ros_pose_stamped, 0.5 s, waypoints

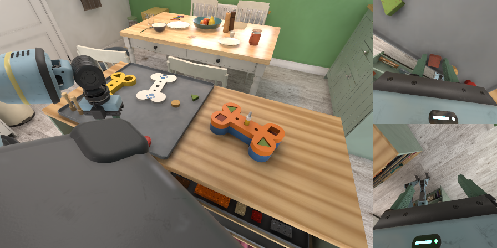R 383 -360 230, 1 0 -100, 0 -100 0, 110. L 257 535 28, 0 0 -100, 70 -71 1, 39. Base. Head 46 46. Camera 155 58 466, 49 50 -72, 72 -70 0
right_pose: {position: {x: 0.3832, y: -0.3599, z: 0.2305}, orientation: {x: -1.000, y: 0.000, z: -0.004, w: 0.001}}
right_gripper: {position: 0.1100}
left_pose: {position: {x: 0.2572, y: 0.5345, z: 0.0284}, orientation: {x: 0.924, y: 0.381, z: 0.002, w: 0.003}}
left_gripper: {position: 0.0393}
base: {forward: 0.0000, left: 0.0000, turn_left: 0.000}
head: {pan: 0.798, tilt: 0.801}

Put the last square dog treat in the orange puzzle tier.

right_pose: {position: {x: 0.3833, y: -0.3599, z: 0.2304}, orientation: {x: -1.000, y: 0.000, z: -0.003, w: 0.001}}
left_pose: {position: {x: 0.2577, y: 0.5338, z: 0.0318}, orientation: {x: 0.923, y: 0.385, z: 0.002, w: 0.003}}
left_gripper: {position: 0.0253}
